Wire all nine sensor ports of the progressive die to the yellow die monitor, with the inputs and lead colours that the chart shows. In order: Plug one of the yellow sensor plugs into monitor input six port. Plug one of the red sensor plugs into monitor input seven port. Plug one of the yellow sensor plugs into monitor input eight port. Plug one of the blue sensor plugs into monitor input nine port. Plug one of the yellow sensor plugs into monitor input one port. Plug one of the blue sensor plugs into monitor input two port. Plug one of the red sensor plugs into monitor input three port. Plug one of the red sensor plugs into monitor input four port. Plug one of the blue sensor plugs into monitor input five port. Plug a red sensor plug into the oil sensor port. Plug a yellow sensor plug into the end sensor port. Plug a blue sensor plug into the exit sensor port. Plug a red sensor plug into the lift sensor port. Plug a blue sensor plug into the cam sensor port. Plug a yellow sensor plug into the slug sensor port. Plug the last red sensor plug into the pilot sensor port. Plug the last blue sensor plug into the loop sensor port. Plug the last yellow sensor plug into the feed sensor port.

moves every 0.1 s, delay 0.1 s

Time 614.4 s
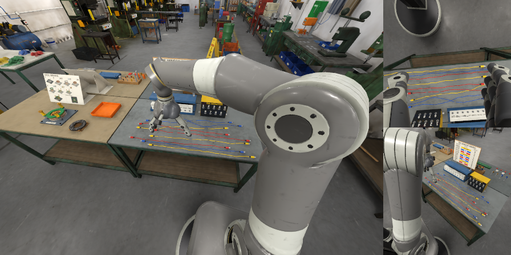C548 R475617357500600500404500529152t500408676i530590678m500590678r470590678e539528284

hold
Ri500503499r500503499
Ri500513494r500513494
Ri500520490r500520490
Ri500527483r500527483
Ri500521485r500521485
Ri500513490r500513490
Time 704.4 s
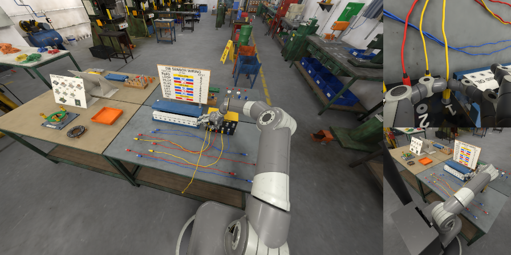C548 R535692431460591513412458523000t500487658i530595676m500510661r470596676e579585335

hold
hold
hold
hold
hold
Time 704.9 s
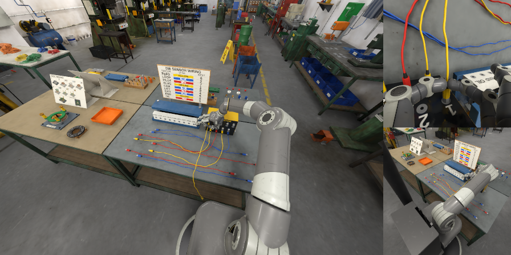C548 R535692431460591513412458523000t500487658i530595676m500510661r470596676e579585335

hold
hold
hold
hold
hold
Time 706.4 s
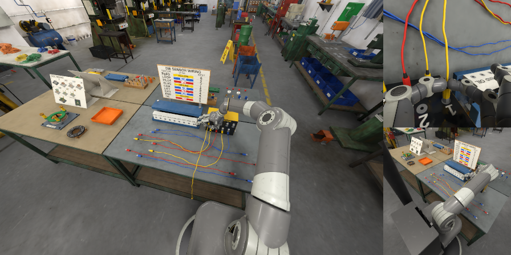C548 R535692431460591513412458523000t500487658i530595676m500510661r470596676e579585335

hold
hold
hold
hold
hold
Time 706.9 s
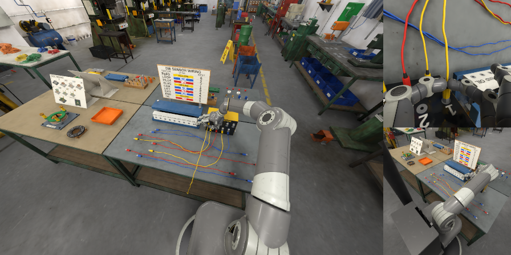C548 R535692431460591513412458523000t500487658i530595676m500510661r470596676e579585335

hold
hold
hold
hold
hold
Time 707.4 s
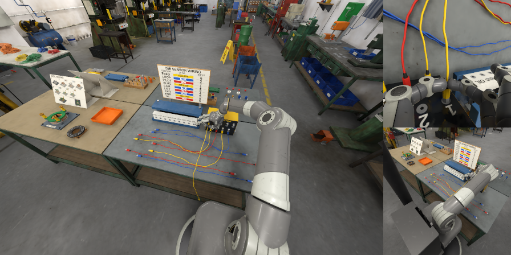C548 R535692431460591513412458523000t500487658i530595676m500510661r470596676e579585335

hold
hold
hold
hold
hold
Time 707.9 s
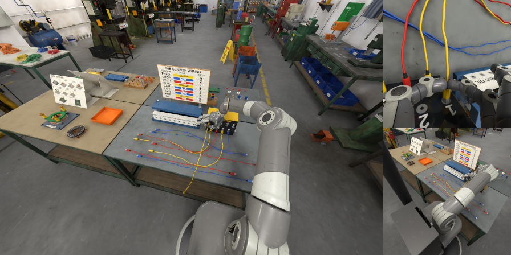C548 R535692431460591513412458523000t500487658i530595676m500510661r470596676e579585335

hold
hold
hold
hold
hold
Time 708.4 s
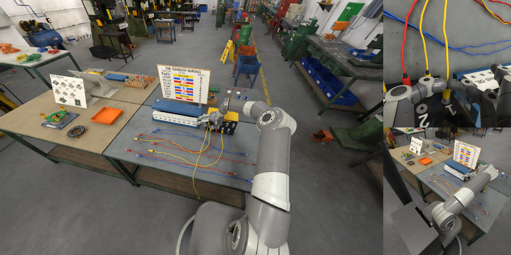C548 R535692431460591513412458523000t500487658i530595676m500510661r470596676e579585335

hold
hold
hold
hold
hold
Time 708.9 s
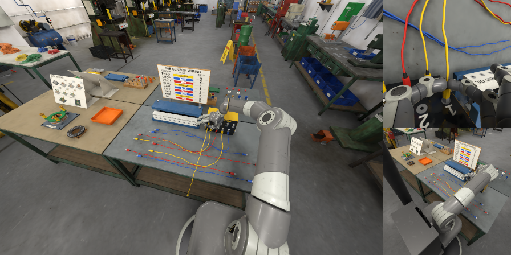C548 R535692430460591513412458523000t500487658i530595676m500510661r470596676e579585335

hold
hold
hold
hold
hold
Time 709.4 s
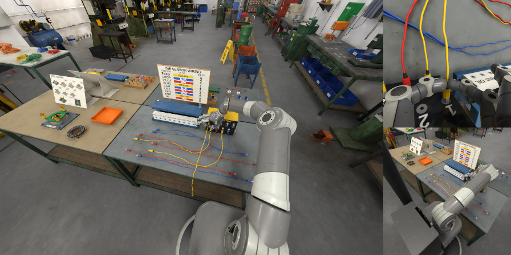C548 R535692430460591513412458523000t500487658i530595676m500510661r470596676e579585335

hold
hold
hold
hold
hold
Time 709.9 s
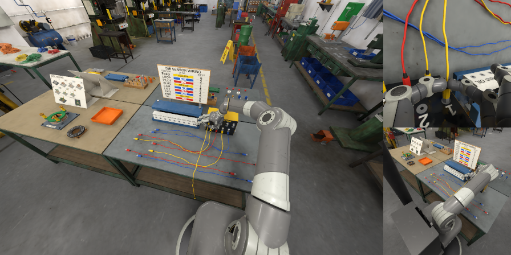C548 R535692430460591513412458523000t500487658i530595676m500510661r470596676e579585335

hold
hold
hold
hold
hold
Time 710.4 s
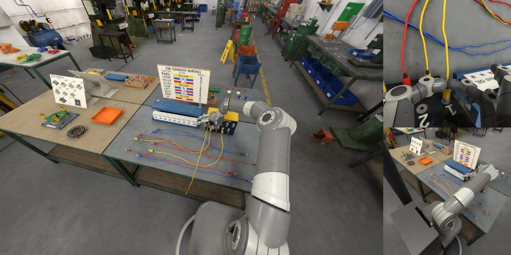C548 R535692430460591513412458523000t500487658i530595676m500510661r470596676e579585335

hold
hold
hold
hold
hold
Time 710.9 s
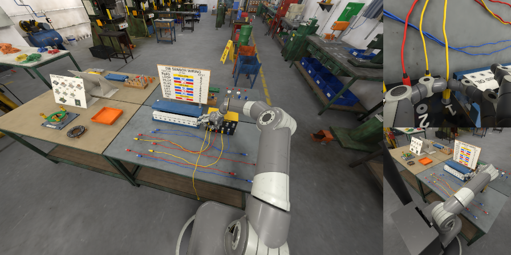C548 R535692430460591513412458523000t500487658i530595676m500510661r470596676e579585335

hold
hold
hold
hold
hold
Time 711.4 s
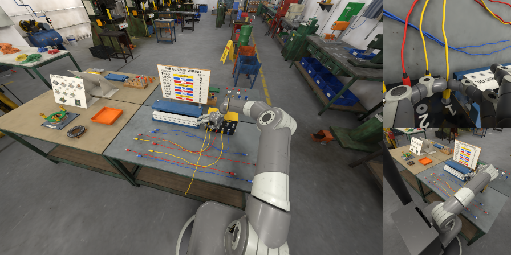C548 R535692430460591513412458523000t500487658i530595676m500510661r470596676e579585335

hold
hold
hold
hold
hold
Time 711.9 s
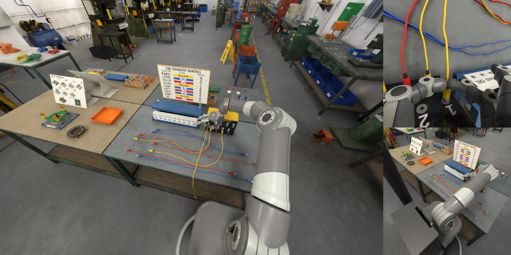C548 R535692430460591513412458523000t500487658i530595676m500510661r470596676e579585335

hold
hold
hold
hold
hold
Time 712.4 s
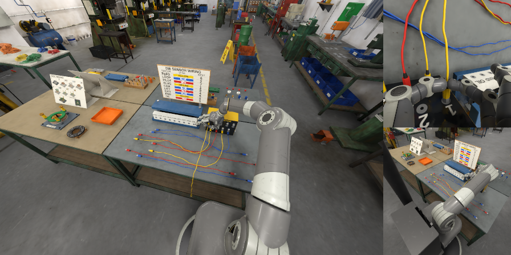C548 R535692430460591513412458523000t500487658i530595676m500510661r470596676e579585335

hold
hold
hold
hold
hold
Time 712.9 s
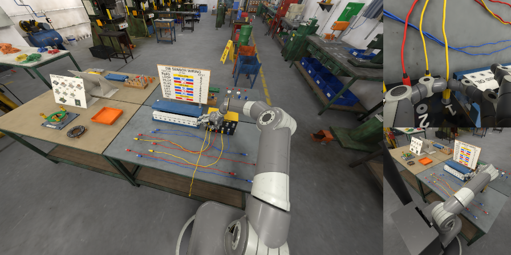C548 R535692431460591513412458523000t500487658i530595676m500510661r470596676e579585335

hold
hold
hold
hold
hold
